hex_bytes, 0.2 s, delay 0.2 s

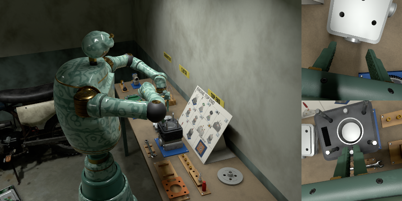R 18 791 1331, 36 93 10, 27 -1 -96, 8. L 26 897 1637, 1 96 -26, -100 1 -3, 58. Base. Camera 976, -3 45 89, 100 6 0

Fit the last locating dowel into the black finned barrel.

7FD806809800800800FFF80080080080080080079D800800800
